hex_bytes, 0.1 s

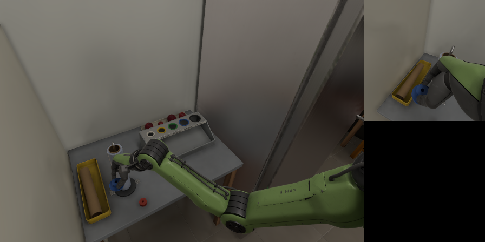R -208 599 394, -34 91 -25, -60 0 80, 12, tips 15 27 124, 15 65 125, 7 44 64, -10 42 57. Base. Camera 813, 1 64 77, 100 -2 0

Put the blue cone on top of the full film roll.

8798066F0800800800FFF800800800800800800800800800800800800800800800
